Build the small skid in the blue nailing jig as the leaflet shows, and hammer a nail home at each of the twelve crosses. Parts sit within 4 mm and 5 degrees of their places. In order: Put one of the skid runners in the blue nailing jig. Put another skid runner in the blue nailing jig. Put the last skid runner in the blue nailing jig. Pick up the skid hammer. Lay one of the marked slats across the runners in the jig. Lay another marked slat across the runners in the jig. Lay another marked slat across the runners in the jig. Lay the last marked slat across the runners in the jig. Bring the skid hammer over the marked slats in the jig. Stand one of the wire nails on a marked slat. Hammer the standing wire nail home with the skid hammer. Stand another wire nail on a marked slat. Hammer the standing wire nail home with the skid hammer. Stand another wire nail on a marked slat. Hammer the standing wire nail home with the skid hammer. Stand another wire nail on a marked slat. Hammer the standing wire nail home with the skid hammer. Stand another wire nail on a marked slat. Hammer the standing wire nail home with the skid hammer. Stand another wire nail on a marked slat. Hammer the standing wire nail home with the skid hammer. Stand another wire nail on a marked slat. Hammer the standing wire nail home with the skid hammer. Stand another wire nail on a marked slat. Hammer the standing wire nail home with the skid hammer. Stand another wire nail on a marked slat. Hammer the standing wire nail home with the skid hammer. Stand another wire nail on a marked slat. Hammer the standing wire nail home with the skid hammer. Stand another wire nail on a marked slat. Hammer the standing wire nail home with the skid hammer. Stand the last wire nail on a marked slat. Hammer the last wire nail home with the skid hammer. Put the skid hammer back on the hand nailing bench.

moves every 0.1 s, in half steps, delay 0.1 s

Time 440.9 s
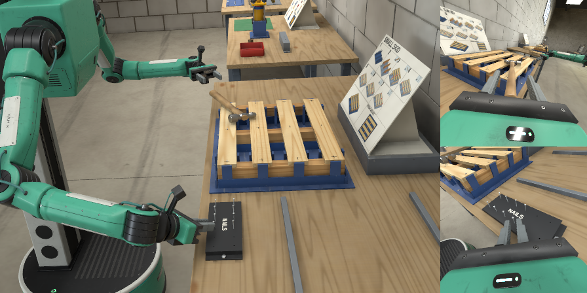C527 R484679494565545561568500427014e364646499 L484652699538499408408500462060e372654762

hold
hold
L498498502
hold
L498500502
L498500502
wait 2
L502516490
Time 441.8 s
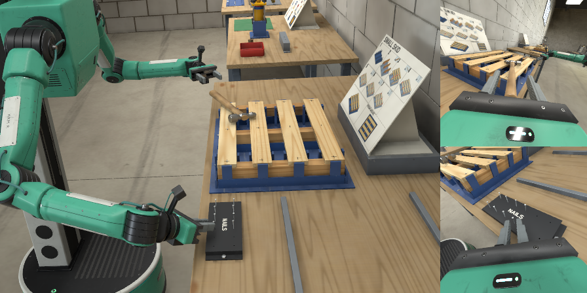C527 R485679494565545561568500427014e364646499 L485652699538499408408500462060e371654762

L507536476498500502500
L511548466496502506500
L511552462496502506500
L513542460496500504500
L513530460
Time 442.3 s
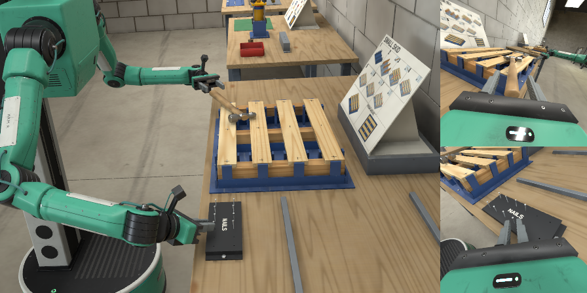C527 R485679494565545561568500427014e364646499 L487661692537498407407496463060e374659756

L513518462
L513510468
L511504472500500502500
L507500476
L504500486
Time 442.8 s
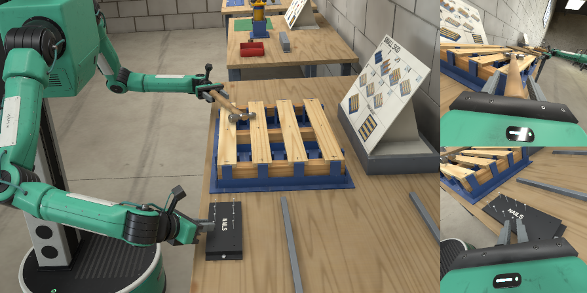C527 R485679494565545561568500427014e364646499 L491666682537497407407494463060e379662750

hold
hold
L498498500500500500460
L498498500500500500460
L498498500500500500460
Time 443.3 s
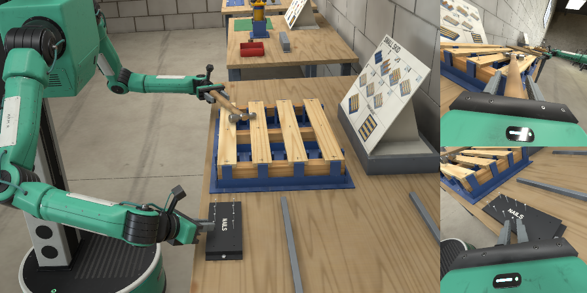C527 R485679494565545561568500427014e364646499 L491667680537498407407494463043e380663749

L498498502500500498467
hold
hold
hold
L498498500504500490500
L496494500507500480500
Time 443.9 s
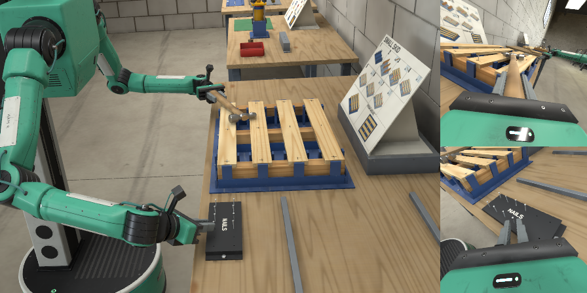C527 R485679494565545561568500427014e364646499 L491667680537497407407494463032e380663749

L494490500511498472500
L492484498515498466500
L492482498515498462500
L492482498515498464500
L490484496513498464500
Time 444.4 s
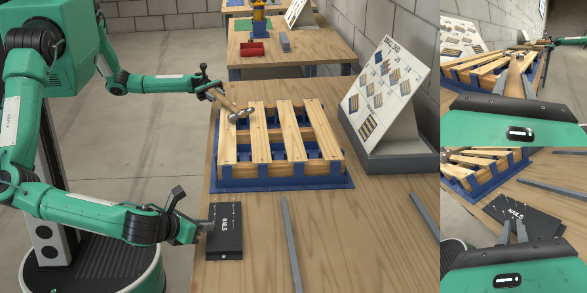C527 R484679494565545561568500427014e364646499 L490664680537498407410523463032e378664747

L488484496513498464500
L488486496515498464500
L488486496515500464500
L486486496515500464500
L484488496513498464500
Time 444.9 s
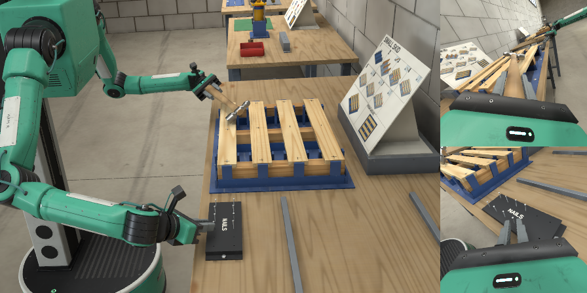C527 R484679494565545561568500427014e364646499 L487660679537498407424556468032e375666745

L484490494513498464500
L484490494513500464500
L484490494513500464500
L484492494515500464500
L484492494515498464500
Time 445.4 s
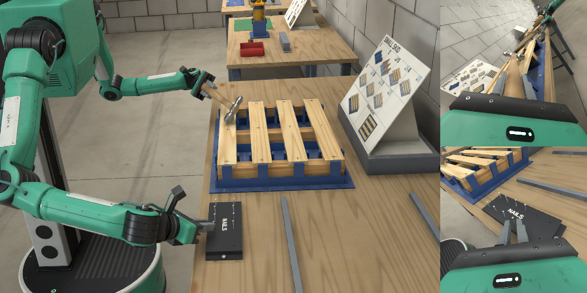C527 R485679494565545561568500427014e364646499 L484658677537497407448582477032e372668741

L482494494513498464500
L482496494513498466500
L484496496511500468500
L486498496511500468500
L486500496511500468500
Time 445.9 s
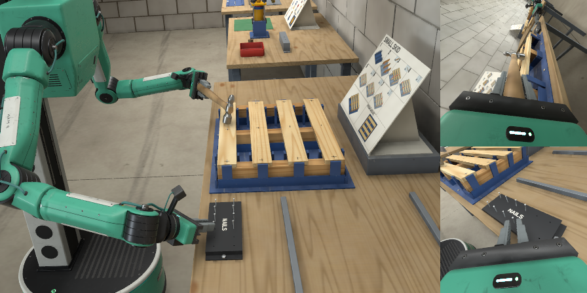C527 R484679494565545561568500427014e364646499 L479657676537498407478597489032e367669738

L486500496511498472500
L488498496509498478500
L492482498504500486500
L496464500
L498454502
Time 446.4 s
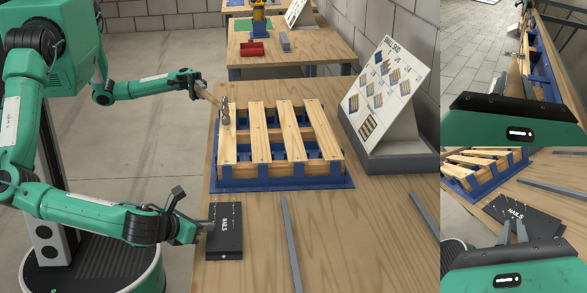C527 R484679494565545561568500427014e364646499 L477656674538498407501600499032e365670736

L496458502
L496472502492500496500
hold
hold
L498494500
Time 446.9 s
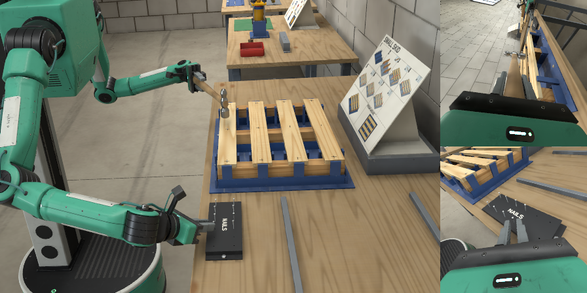C527 R485679494565545561568500427014e364646499 L476649674537499407501600499032e366669739

L498490500492500496500
L498470502
L502450508
L517440532
L534448557492500498500
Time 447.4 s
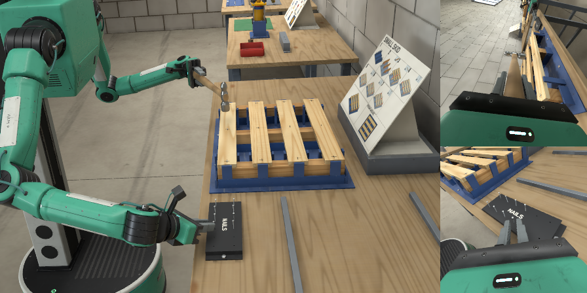C527 R484679494565545561568500427014e364646499 L477642675537498407501600498032e368668740

L546466577492498498500
L550484583492496498500
L552490587
L552492587
L554492587494498496500
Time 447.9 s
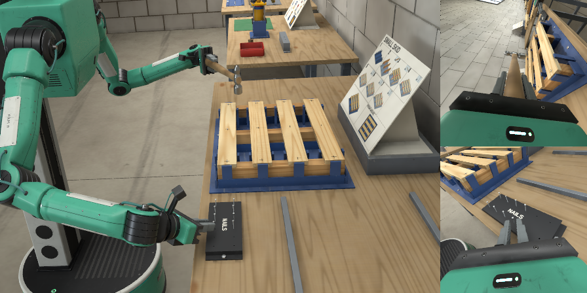C527 R485679494565545561568500427014e364646499 L490636697538496407501600496032e379664747

L554492585492496496500
L552494585
L546502579
L529518551
L513532522
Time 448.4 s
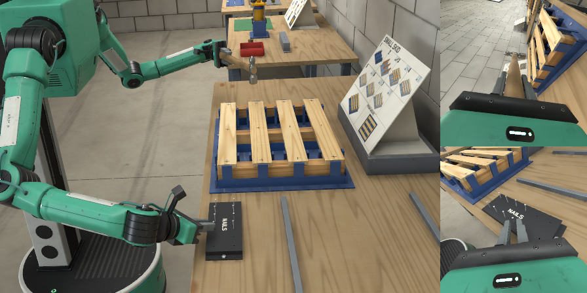C527 R485679494565545561568500427014e364646499 L504637719538495408502600495032e393658752

L502522504
L498504500
hold
L498496500
L498492500492500496500
L496472500486500494500
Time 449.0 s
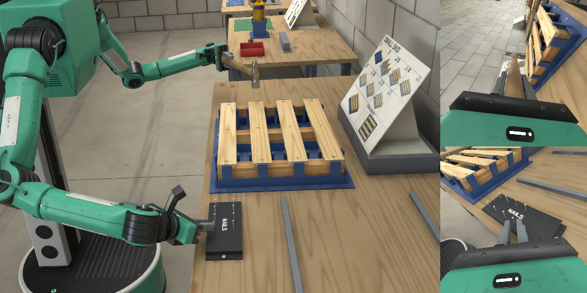C527 R485679494565545561568500427014e364646499 L505642720539495408502600496032e394658751

L494454498480500491500
L492446498478500491500
L492478500
L500624504532498513500e487486528
L502734510565498526500e485476544
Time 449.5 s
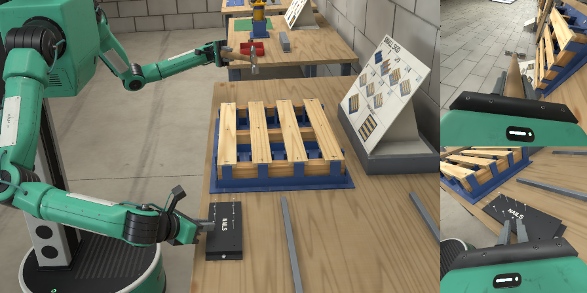C527 R485679494565545561568500427014e364646499 L505634720539484409506599485032e394659748

L498554506512500506500e498494510
L494350494458500485500e511514478
L498468496504500502500e502494512
L498658506555500521500e495480532
L496552504514500508500e498494508
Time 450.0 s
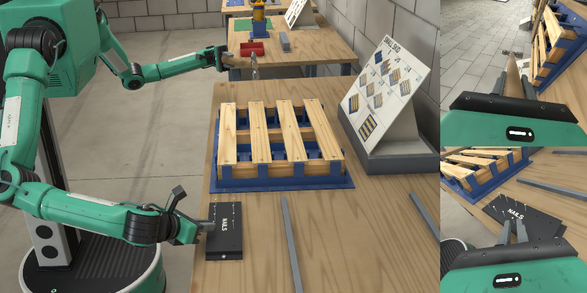C527 R485679494565545561568500427014e364647499 L505645720539494408503600494032e393658751

L494346500458500483500e511510478
L498470498500500500500e502496506
L498658508551500521500e497482528
L496552504512500508500e498498506
L494322496453500481500e515514472
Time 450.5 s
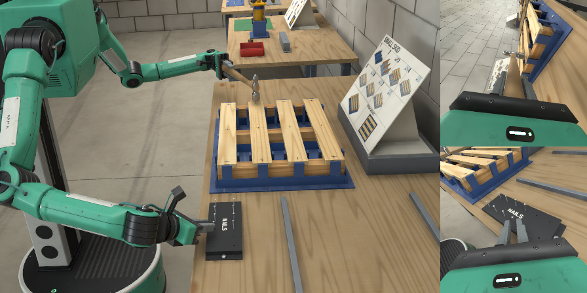C527 R484679494565545561568500427014e364646499 L505658720540507408497600507041e393657753

L494314492458502483500e517512474
L492412498482502490500
hold
L498498504
L496496504494500496500
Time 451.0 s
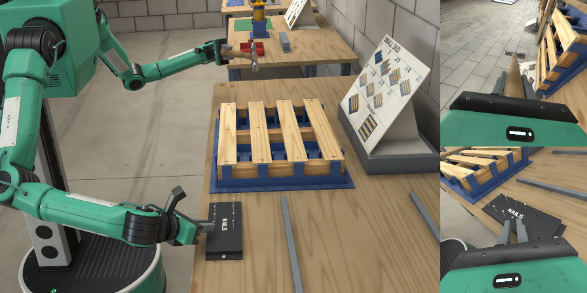C527 R485679494565545561568500427014e364647499 L505632719539483409506599484032e395659749

L494494504
L494518508500500498500
L500650510538498515500
L502742514563498526500
L496552504510500506500e494494510
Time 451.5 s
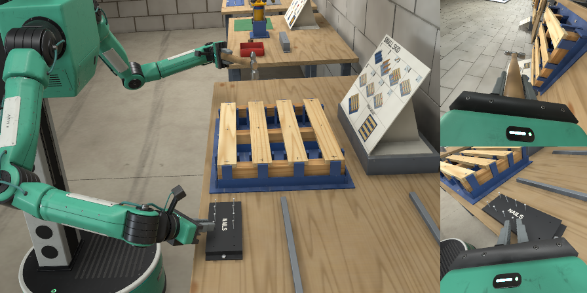C527 R484679494565545561568500427014e364646499 L505645721539496408502600497032e393658751

L494346492460500485500e508506488
L498464496500500500500e500492512
L498658508551500521500e495480532
L496552506512500508500e496496508
L496342500458500483500e511512478
